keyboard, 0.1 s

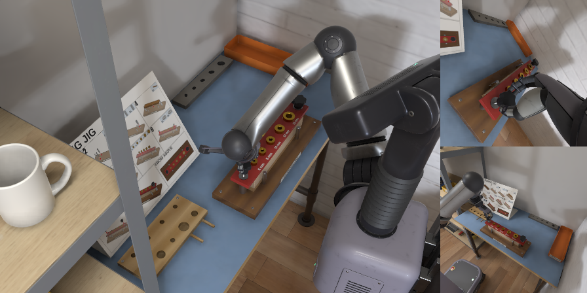R 66 968 817, 0 100 0, 39 0 92, 30, tips 13 18 104, 20 60 105, 6 60 105, -8 36 47. Base. Camera 1113, 0 74 67, 100 0 0

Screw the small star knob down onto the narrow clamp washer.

> d1 f2 x15
